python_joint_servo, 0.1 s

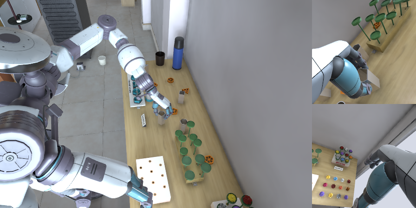R joints 120 90 -43 121 -87 113 -137, 407 -499 1446, 0 0 -100, 96 -27 0, 119, tips 21 -14 152, 30 130 154, 6 130 155. L joints 117 55 -118 122 48 -44 58, 638 150 943, 0 0 -100, -88 47 0, 36, tips 22 -28 154, 33 -85 155, 9 -84 155. Torso joints 499. Base. Camera 473 -688 1931, 10 68 -72, 99 -15 0
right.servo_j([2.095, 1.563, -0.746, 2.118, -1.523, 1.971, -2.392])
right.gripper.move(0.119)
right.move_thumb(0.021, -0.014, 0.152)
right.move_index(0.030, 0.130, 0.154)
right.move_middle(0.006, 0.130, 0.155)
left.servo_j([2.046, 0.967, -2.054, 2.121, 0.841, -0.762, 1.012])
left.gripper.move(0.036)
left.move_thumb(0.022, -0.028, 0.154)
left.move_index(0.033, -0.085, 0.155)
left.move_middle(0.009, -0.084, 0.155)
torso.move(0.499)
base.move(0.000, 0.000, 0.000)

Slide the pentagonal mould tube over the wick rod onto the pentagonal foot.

right.servo_j([2.094, 1.564, -0.747, 2.121, -1.523, 1.970, -2.390])
left.servo_j([2.149, 1.023, -2.078, 2.159, 0.977, -0.747, 0.876])
left.gripper.move(0.018)
left.move_thumb(0.023, -0.050, 0.148)
left.move_index(0.033, -0.078, 0.153)
left.move_middle(0.009, -0.075, 0.151)
